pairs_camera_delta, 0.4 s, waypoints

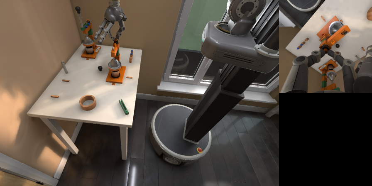R -154 -364 847, -9 66 75, -76 44 -48, 7, tips 0 -14 174, 30 125 157, 0 16 179, -30 122 159. Base. Camera 1426, 8 -67 -74

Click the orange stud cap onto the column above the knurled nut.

position x=-2 y=+11 z=+9 rotation rx=-0.3 ry=-0.1 rz=-0.2 thumb thumb_x=+0 thumb_y=-3 thumb_z=+2 index index_x=+0 index_y=+0 index_z=+0 middle middle_x=+0 middle_y=-4 middle_z=-1 ring ring_x=+0 ring_y=+2 ring_z=-2 | base forward=+0 left=+0 turn_left=+0.0
